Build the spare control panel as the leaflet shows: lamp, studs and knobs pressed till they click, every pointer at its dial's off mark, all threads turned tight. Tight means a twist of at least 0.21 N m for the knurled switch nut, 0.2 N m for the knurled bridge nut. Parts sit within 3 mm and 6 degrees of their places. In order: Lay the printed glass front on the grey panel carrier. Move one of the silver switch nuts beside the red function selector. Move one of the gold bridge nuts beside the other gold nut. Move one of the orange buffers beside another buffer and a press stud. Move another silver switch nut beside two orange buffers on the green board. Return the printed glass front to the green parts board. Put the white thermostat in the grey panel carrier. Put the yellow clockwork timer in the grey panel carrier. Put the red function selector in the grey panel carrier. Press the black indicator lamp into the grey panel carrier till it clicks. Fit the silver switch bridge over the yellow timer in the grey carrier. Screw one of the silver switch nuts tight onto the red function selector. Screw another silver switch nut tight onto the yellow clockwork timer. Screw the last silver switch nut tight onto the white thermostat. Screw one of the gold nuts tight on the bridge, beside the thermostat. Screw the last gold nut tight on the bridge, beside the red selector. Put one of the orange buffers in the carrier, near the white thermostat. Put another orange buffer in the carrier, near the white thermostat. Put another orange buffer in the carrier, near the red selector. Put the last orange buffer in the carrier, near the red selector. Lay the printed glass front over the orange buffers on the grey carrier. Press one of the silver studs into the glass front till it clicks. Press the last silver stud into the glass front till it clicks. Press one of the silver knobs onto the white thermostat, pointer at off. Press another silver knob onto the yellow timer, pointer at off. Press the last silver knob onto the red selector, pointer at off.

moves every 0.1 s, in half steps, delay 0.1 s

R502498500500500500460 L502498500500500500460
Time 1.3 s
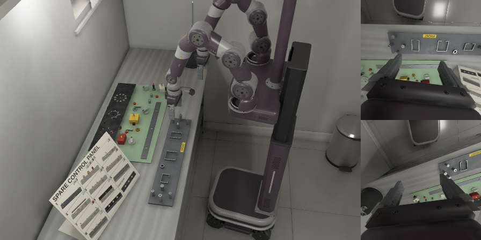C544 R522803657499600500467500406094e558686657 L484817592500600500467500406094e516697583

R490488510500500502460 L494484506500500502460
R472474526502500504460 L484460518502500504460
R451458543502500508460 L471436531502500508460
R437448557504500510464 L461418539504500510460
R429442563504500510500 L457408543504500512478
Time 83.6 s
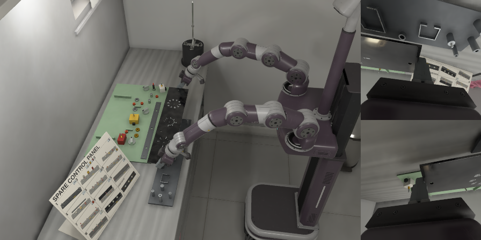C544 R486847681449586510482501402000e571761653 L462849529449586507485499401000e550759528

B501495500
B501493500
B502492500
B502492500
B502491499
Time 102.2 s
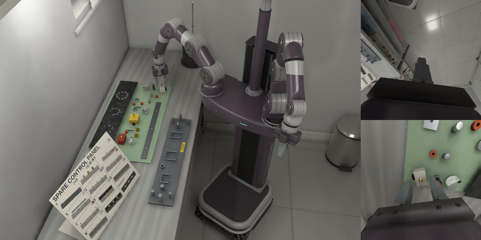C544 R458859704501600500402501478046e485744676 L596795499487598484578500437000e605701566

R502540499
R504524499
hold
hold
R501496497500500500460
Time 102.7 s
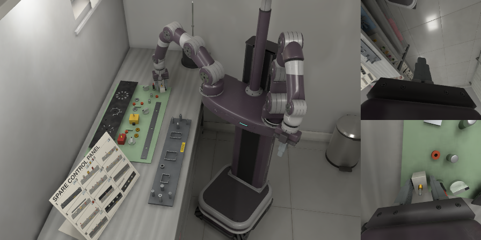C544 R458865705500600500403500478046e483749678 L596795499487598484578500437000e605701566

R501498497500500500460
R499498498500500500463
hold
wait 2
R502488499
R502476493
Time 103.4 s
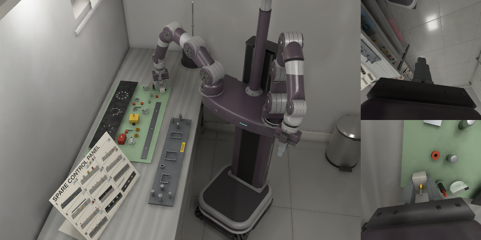C544 R458865704501600500403501478031e483748678 L596795499487598484578500437000e605701566

R503470463501504502500
R504472426500506500500
R506480393500506500500
R506490376500506500500
R507498369497508499500
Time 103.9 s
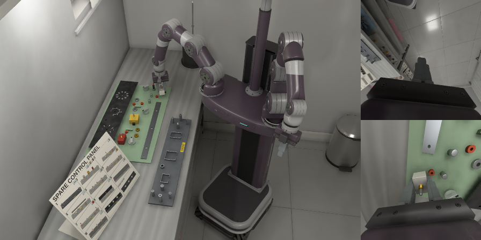C544 R459859685500600502402500482031e481738666 L596795499487598484578500437000e605701566

R507498369497510499500
R509498368498510501500
R509498368498508501500
R509498368497508499500
R509498368497508499500
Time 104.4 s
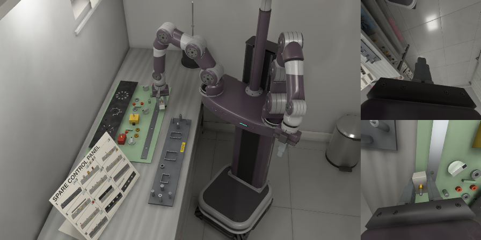C544 R461859651500600501401500490031e475734646 L596795499487598484578500437000e605701566

R507498369498508501500
R507498369500508500500
R507498369500510500500e501498390 Le500498500
R505496369500510500500e513500390
R505496369500508500500e518502392
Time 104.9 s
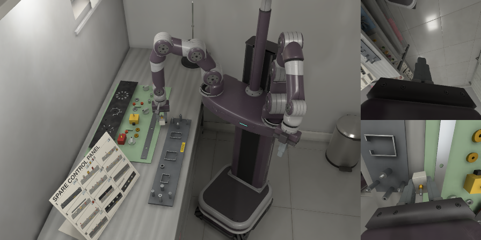C544 R462859617500600500400500498031e474733619 L596795499487598484578500437000e605701566

R505496369500508500500e522504395
R505496369500508500500e527506402
R507498369498508501500e529508408
R507498369498508501500e529512414
R507498369497508499500e529516420
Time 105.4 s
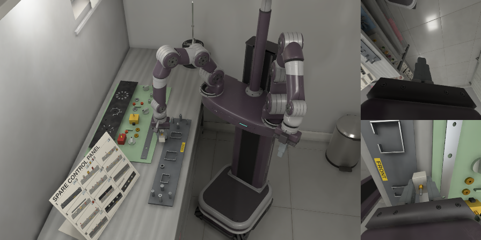C544 R464859583500600501400500505031e481735593 L596795498487598484578500437000e605701566

R507498369497510499500e530518426
R507498369498510501500e529524431
R505498369498508501500
R505498369498508501500
R505496369497508499500
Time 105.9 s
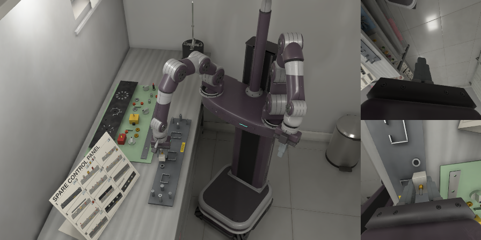C544 R466859549500600502401500513031e488741575 L596795498487598484578500437000e605701567

R505498374497508499500
R505502397498508501500
R504504428
R502502461496502501500
hold
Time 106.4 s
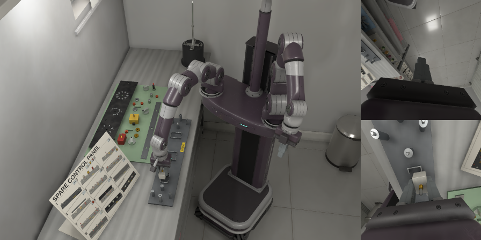C544 R467859526500600501402500518031e492750565 L596795498487598484578500437000e605701567

hold
hold
hold
hold
R501500502
R500500504
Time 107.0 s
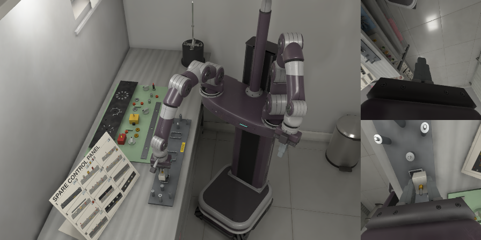C544 R467860526500600500402500518031e492750565 L596795498487598484578500437000e605701567

hold
hold
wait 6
R512498498
R521498492500498500500
R517496494
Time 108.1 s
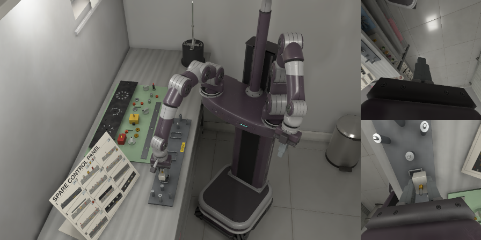C544 R468860526500600500402500518031e493750564 L596795498487598484578500437000e605701567

hold
hold
hold
hold
hold
hold
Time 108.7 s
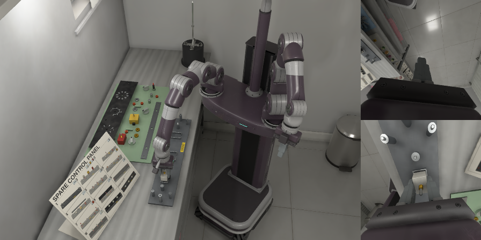C544 R470860525500600500401500517031e494750564 L596795498487598484578500437000e605701567

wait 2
R501500502
hold
R503502501
R503506501
R501508502
R501508502
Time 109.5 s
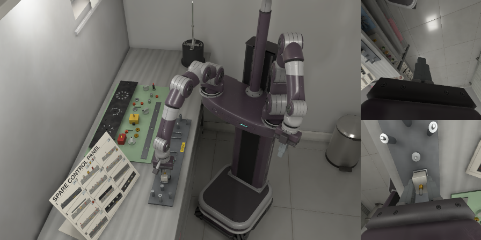C544 R470861525500600500401500517031e493751564 L596795498487598484578500437000e605701567

R501508502
R501514504
R501498502
hold
hold
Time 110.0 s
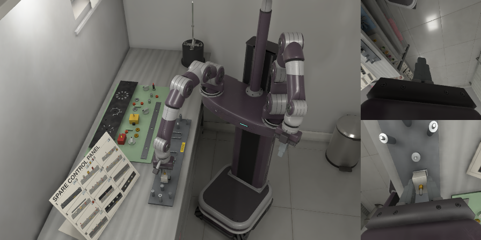C544 R470861525500600500401500517031e493751564 L597795498487598484578500437000e605701567

hold
hold
hold
hold
R499496503
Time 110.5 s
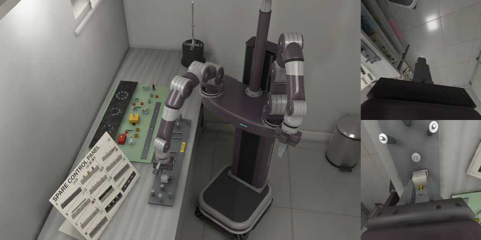C544 R470861525500600500401500517031e493751564 L596795498487598484578500437000e605701567

R500496504
hold
hold
R499498503
hold
R500500500
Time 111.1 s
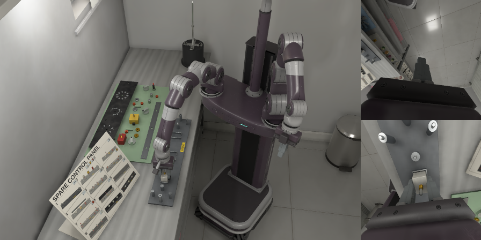C544 R470861525500600500401500517031e493751564 L596795498487598484578500437000e605701567

R502500499
R504500500
R503500503
hold
R500500504
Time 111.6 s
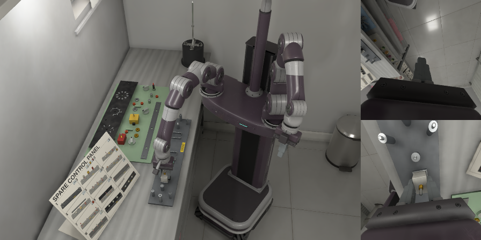C544 R470861525500600500401500517031e493751564 L596795498487598484578500437000e605701567

hold
R498500501
R500500500
R502500499
R503500501
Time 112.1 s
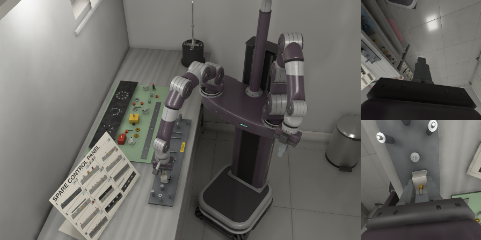C544 R470862525500600500401500517031e493752564 L596795498487598484578500437000e605701567

R501504504
R501506504
R501506502
R501506502
R501506502
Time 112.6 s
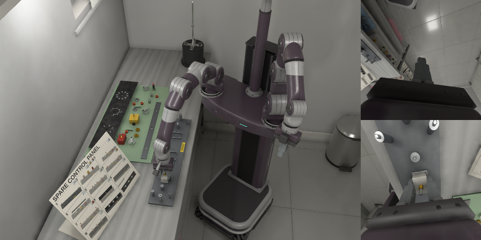C544 R470864525500600500401500517031e493753563 L596795498487598484578500437000e605701567

hold
hold
R501498502
hold
hold
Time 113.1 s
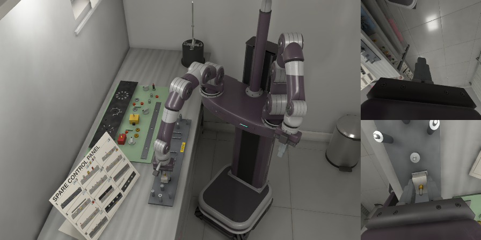C544 R470864525500600500401500517031e493753563 L596795498487598484578500437000e605701567

hold
R501498502500500500513
hold
hold
hold
R501492502
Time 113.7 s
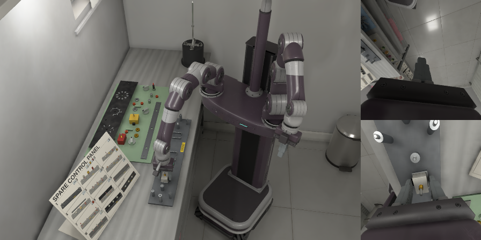C544 R470864525500600500401500517044e493753563 L596795498487598484578500437000e605701567

R501472502
R501454502
R501446502
R496448512500500500522
R483452539
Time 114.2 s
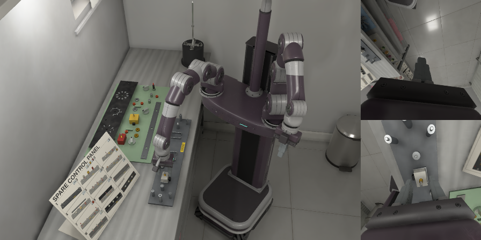C544 R470854526500600500401500517049e494745566 L596795498487598484578500437000e605701567

R468462568499498498500
R458478596499496498500
R451492613502496499500
R450498620502496499500
R448498621502496499500
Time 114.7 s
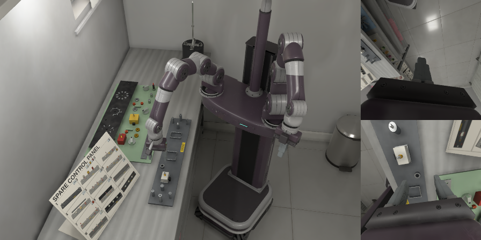C544 R459849549501600499401501514066e487736580 L596795498486598484578500437000e605701567

R448498621
R449496618501496502500
R450496620
R448496621503496501500
R448498621502496499500
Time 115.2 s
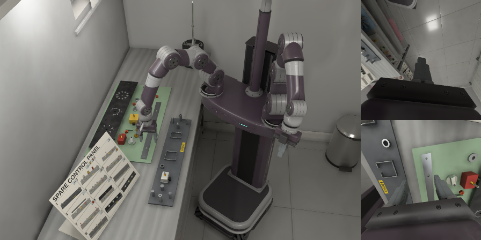C544 R445848580500600499401500511066e478732598 L596795498486598484578500437000e605701566

R450498620502496499500
R449498618503496501500
R447498619503496501500
R447498619503496501500
R448498621503496501500
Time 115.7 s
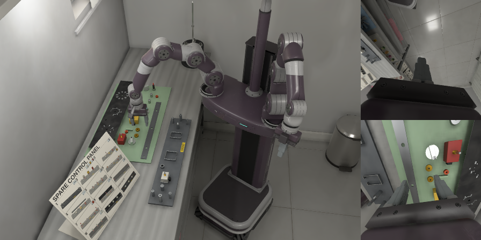C544 R431848610501600499400501508066e471734617 L596795498486598484578500437000e605701567

R447496619501496502500
R454500608501496502500
R465508582
R480512553503498501500
R490506525
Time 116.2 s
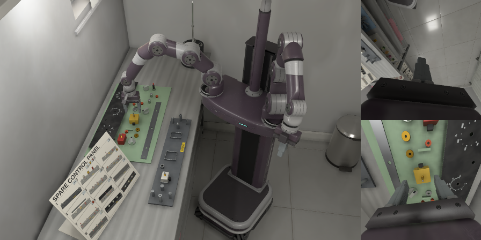C544 R420849634501600499400501505066e466740631 L596795499487598484578500437000e605701567

hold
hold
hold
hold
R502520495
